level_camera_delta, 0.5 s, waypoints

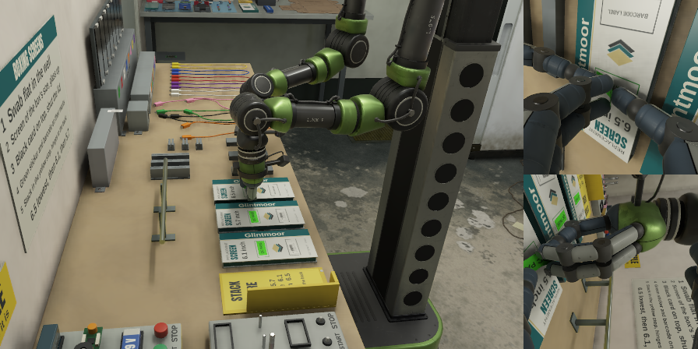R -7 560 1063, -7 7 -100, 0 -100 -7, 126, tips 0 -75 145, 12 75 146, -12 74 147. L -4 622 1027, -5 79 61, 17 60 -78, 0, tips 0 9 145, 12 -7 146, -12 -7 146. Base. Camera 1463, 2 50 87, 100 -5 0

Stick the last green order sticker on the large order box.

R500507499500500500500t500500500i500500500m500500500 L500502500500500500500t500499499i500501500m500501500 B500500500
